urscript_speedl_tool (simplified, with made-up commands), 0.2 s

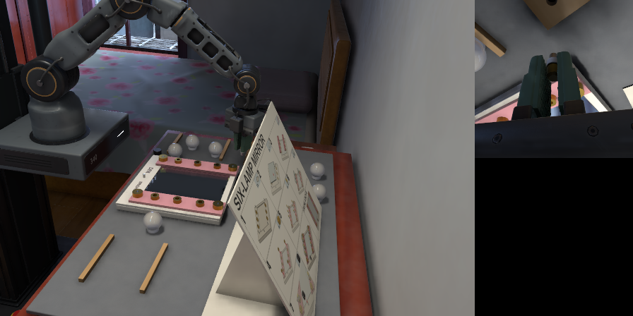R 44 517 1043, 0 100 0, 81 0 -59, 11. Base. Camera 599, 3 47 88, 100 -6 0

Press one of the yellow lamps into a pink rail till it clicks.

speedl(in_tool([-0.264, -0.042, -0.029, -0.01, -0.03, -0.42]), a=5)
rq_move(238)
set_base([0.000, 0.000, 0.00])
